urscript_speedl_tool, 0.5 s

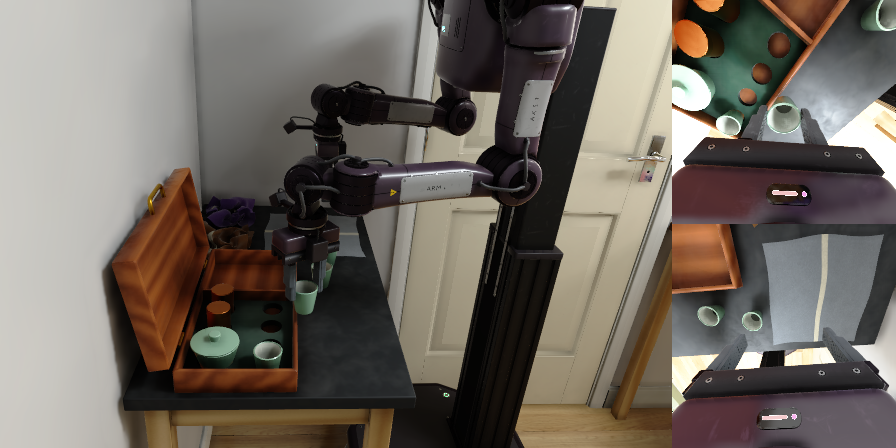R -2 433 1160, 0 100 0, -8 0 100, 110. L -27 491 790, 0 100 0, 82 0 57, 46. Base. Camera 600, 3 41 91, 100 -6 0

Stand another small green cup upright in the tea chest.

speedl(in_tool([0.000, -0.001, 0.000, 0.00, 0.00, 0.00]), a=5) # right
rq_move(0) # right
speedl(in_tool([-0.019, -0.136, 0.016, 0.00, 0.00, 0.00]), a=5) # left
rq_move(158) # left
set_base([0.000, 0.000, 0.000])
